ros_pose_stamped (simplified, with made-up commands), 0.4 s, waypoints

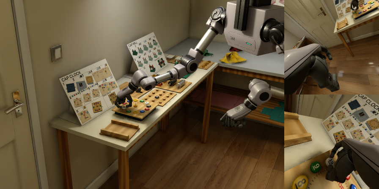R 653 -348 46, 0 0 -100, 86 -50 0, 13, tips 15 26 109, 22 63 110, 5 44 63, -12 43 56, -28 40 51. L 420 330 173, 0 0 -100, -87 50 0, 28, tips 16 -17 109, 24 -76 110, 5 -43 74, -11 -40 65, -27 -38 59. Base. Camera 1546 1363 1037, -47 -78 -42, -86 51 0
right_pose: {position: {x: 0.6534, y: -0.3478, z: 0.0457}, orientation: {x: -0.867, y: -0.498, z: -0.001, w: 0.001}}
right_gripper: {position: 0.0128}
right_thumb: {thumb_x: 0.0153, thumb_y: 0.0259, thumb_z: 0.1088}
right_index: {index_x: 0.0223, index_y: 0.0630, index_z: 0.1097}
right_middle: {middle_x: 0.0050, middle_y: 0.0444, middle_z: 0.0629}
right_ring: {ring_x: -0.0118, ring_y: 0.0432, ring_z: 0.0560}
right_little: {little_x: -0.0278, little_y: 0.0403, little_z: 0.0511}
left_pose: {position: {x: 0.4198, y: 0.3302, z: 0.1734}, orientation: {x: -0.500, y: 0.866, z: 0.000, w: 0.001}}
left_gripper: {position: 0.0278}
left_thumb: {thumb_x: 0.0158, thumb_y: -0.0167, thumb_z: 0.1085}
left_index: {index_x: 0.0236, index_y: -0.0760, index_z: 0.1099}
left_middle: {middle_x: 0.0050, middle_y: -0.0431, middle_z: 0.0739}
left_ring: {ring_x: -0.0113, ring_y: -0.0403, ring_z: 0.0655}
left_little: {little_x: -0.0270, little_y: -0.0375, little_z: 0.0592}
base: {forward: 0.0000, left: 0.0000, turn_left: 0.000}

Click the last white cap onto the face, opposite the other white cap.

right_pose: {position: {x: 0.6542, y: -0.3464, z: 0.0429}, orientation: {x: -0.846, y: -0.533, z: -0.012, w: 0.012}}
right_gripper: {position: 0.0000}
right_thumb: {thumb_x: 0.0162, thumb_y: 0.0344, thumb_z: 0.1054}
right_index: {index_x: 0.0214, index_y: 0.0547, index_z: 0.1057}
right_middle: {middle_x: 0.0050, middle_y: 0.0444, middle_z: 0.0628}
right_ring: {ring_x: -0.0117, ring_y: 0.0432, ring_z: 0.0559}
right_little: {little_x: -0.0276, little_y: 0.0404, little_z: 0.0510}
left_gripper: {position: 0.0276}
left_thumb: {thumb_x: 0.0159, thumb_y: -0.0175, thumb_z: 0.1084}
left_index: {index_x: 0.0241, index_y: -0.0760, index_z: 0.1099}
left_middle: {middle_x: 0.0050, middle_y: -0.0431, middle_z: 0.0740}
left_ring: {ring_x: -0.0115, ring_y: -0.0403, ring_z: 0.0656}
left_little: {little_x: -0.0273, little_y: -0.0377, little_z: 0.0591}
base: {forward: -0.0001, left: 0.0000, turn_left: 0.000}
